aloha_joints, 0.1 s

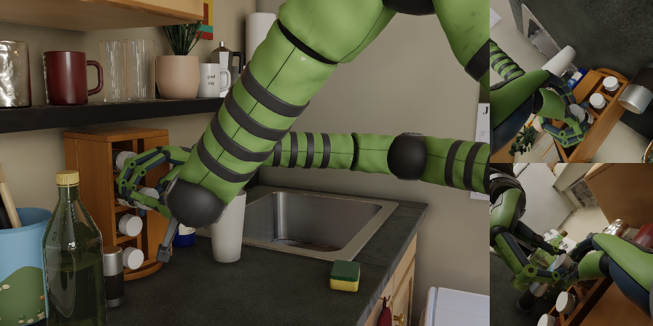R joints 22 80 73 58 -15 36 -84, 854 29 168, 35 63 -69, 15 69 71, 36, tips 14 23 149, 24 72 144, 6 77 145. L joints -23 44 -23 100 -59 -46 -78, 816 47 181, 98 -21 0, 19 88 43, 53, tips 15 -7 146, 23 -75 144, 6 -75 144. Torso joints 494. Camera 283 655 388, 48 -86 -17, -87 -49 0
[-0.403, 0.765, -0.408, 1.744, -1.038, -0.796, -1.363, 0.45, 0.015, -0.007, 0.146, 0.023, -0.075, 0.144, 0.006, -0.075, 0.144, 0.390, 1.392, 1.281, 1.007, -0.269, 0.628, -1.462, 0.31, 0.014, 0.023, 0.149, 0.024, 0.072, 0.144, 0.006, 0.077, 0.145, 0.494]

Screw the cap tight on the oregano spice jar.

[-0.326, 0.784, -0.344, 1.740, -1.010, -0.919, -1.258, 0.45, 0.014, -0.007, 0.146, 0.023, -0.074, 0.144, 0.006, -0.075, 0.144, 0.390, 1.392, 1.281, 1.007, -0.269, 0.628, -1.462, 0.18, 0.017, 0.056, 0.144, 0.020, 0.046, 0.135, 0.006, 0.059, 0.140, 0.494]
